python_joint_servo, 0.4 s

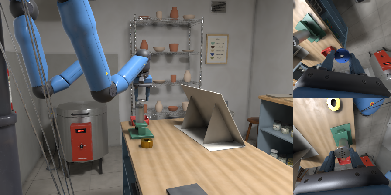R joints -14 16 105 10 -110 -36, 526 -68 214, 14 20 -97, -81 59 0, 46. L joints -5 2 125 0 -111 17, 467 184 227, 28 -2 -96, -20 98 -8, 46. Torso joints 825. Base. Camera -271 -897 414, 70 70 -17, 70 -71 -1
right.servo_j([-0.245, 0.276, 1.834, 0.167, -1.914, -0.621])
right.gripper.move(0.046)
left.servo_j([-0.080, 0.037, 2.188, 0.001, -1.937, 0.291])
left.gripper.move(0.046)
torso.move(0.825)
base.move(0.000, 0.000, 0.000)

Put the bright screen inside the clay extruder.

right.servo_j([-0.294, 0.366, 1.699, 0.199, -1.893, -0.778])
right.gripper.move(0.036)
left.servo_j([-0.081, 0.036, 2.191, 0.001, -1.938, 0.292])
left.gripper.move(0.036)
